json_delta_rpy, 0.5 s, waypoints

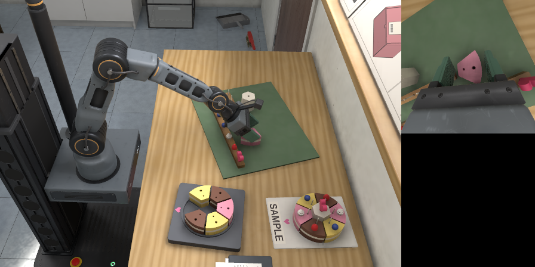R 607 52 59, 70 0 -71, 0 -100 0, 59. Base. Camera 467 -886 1002, -3 70 -72, 100 4 0

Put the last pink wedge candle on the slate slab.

{"arm": {"position": {"x": 0.3, "y": 0.0, "z": -2.7}, "grip": 0.45}, "base": {"forward": 0.1, "left": 0.0, "turn_left": 0.0}}
